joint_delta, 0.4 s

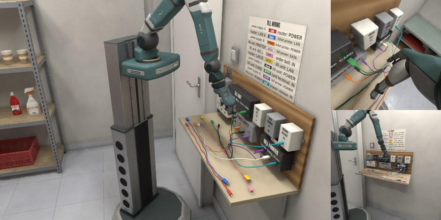R joints 1 38 126 -7 37, 507 26 1109, -12 37 -92, 81 -50 -31, 72, tips 15 -13 123, 15 104 124, 6 44 74. Torso joints 936. Base. Camera 964 -1097 1664, -54 73 -41, 81 58 -3

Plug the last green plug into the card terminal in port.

R500503496502500500t501500500i500502500m500500500 B400500500
